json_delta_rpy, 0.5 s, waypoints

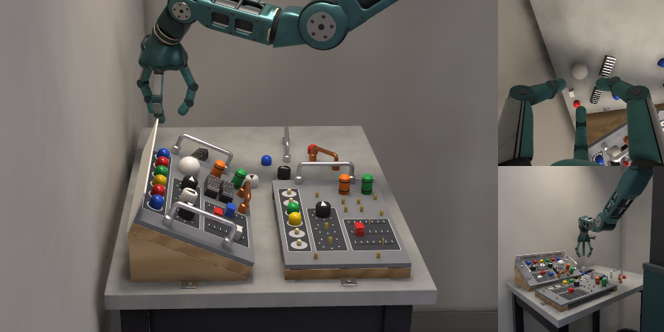R 674 43 975, 0 0 -100, -96 29 0, 53, tips 0 -35 153, 30 17 153, -30 17 153. Base. Camera -84 1463 1546, 34 -85 -40, -93 -38 1

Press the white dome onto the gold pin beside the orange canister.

{"arm": {"position": {"x": 0.4, "y": 0.0, "z": -60.8}, "thumb": {"thumb_x": 0.0, "thumb_y": -0.1, "thumb_z": 0.0}, "index": {"index_x": -0.1, "index_y": 0.3, "index_z": -0.1}, "middle": {"middle_x": 0.1, "middle_y": 0.3, "middle_z": -0.1}}, "base": {"forward": -0.1, "left": 0.0, "turn_left": 0.0}}
